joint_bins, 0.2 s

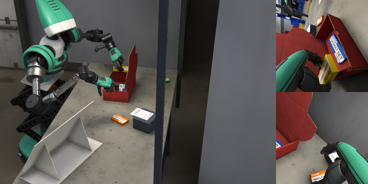R joints 41 57 -1 113 78 -78 4, 541 -273 952, 9 24 -97, 89 41 19, 78, tips 14 0 124, 23 94 126, 7 93 125, -10 40 66, -21 39 60. L joints 62 60 -43 133 61 -66 -19, 502 130 902, 50 16 -85, -32 95 -1, 46, tips 16 -16 124, 24 -78 125, 6 -75 125, -10 -43 56, -22 -42 51. Torso joints 153. Base. Camera 1139 -2025 2071, -20 83 -52, 97 23 0

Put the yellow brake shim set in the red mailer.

128 128 128 128 128 128 128 209 128 128 128 128 128 128 128 128 128 128 128 128 128 128 128 145 81 106 117 89 96 161 80 128 128 128 128 128 128 128 128 128 128 128 128 128 128 128 128 128 128 128
